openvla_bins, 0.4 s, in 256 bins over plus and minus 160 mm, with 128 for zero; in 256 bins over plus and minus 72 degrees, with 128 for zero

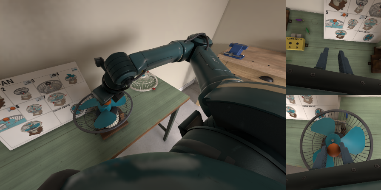R -152 16 403, -48 38 79, 54 -58 61, 33. L -514 113 229, -28 28 92, 86 -35 37, 27. Base. Head -38 43. Camera 507, 0 -73 -69

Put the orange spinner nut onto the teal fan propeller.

115 124 135 128 128 128 45 128 128 128 128 128 128 62 128 128 128 128 128
